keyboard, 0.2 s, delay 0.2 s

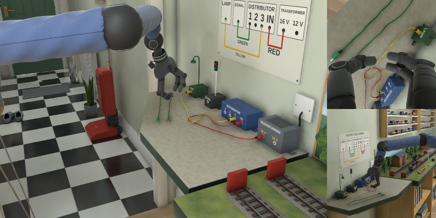R 37 491 1353, 31 93 22, 65 -37 66, 23, tips 0 -23 158, 15 22 160, -15 22 160. Base. Camera 577, -1 38 92, 100 2 0

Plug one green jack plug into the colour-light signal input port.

> a6 f8 s19 k2 e9 j7 x1
